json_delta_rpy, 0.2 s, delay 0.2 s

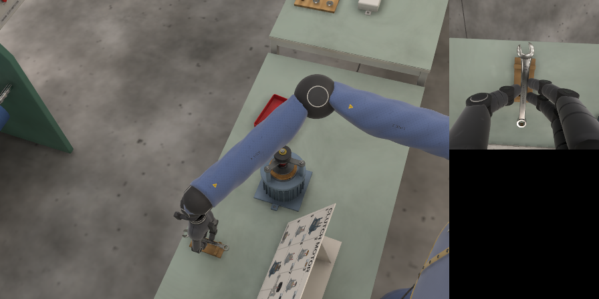R 819 247 60, 0 0 -100, 17 -99 0, 8, tips 0 -16 176, 15 15 178, -15 14 178. Base. Camera 239 701 1700, 37 -40 -84, -83 -54 -11

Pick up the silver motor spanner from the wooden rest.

{"arm": {"grip": 0.00}}
